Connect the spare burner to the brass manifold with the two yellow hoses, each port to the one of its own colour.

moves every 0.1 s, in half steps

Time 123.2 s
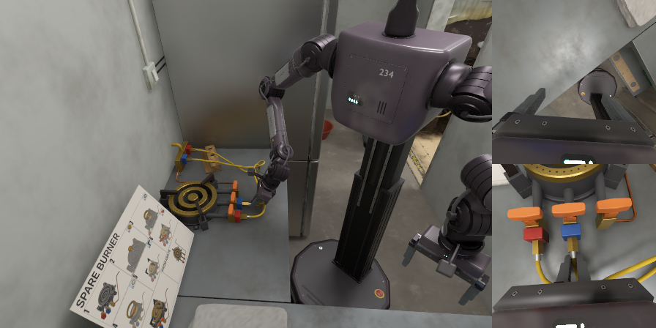C538 R491721459450586505509500600011e517625532 L593655334500600500435500576110e662560338

R481498503
R465498505
R451498505
R444498507
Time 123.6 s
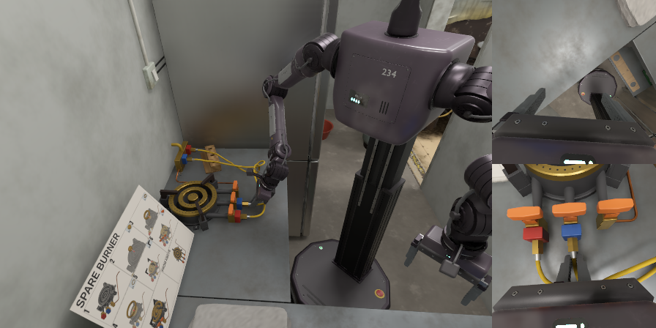C538 R491721459453588504507499600011e520626534 L594655334500600500435500576110e662560338

R444498507
hold
hold
hold
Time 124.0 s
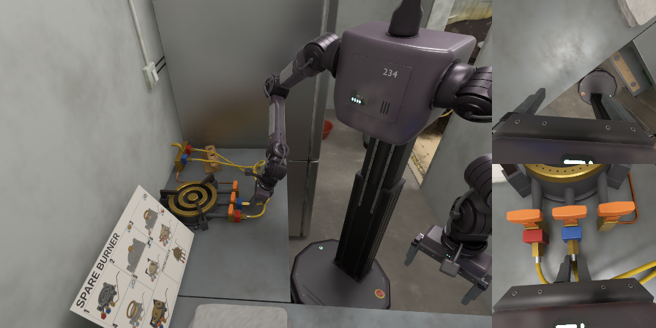C538 R489721460453588504507500600011e520626534 L594654334500600500435500576110e661559338

R470498504
R484498504
R496498501
R506498502
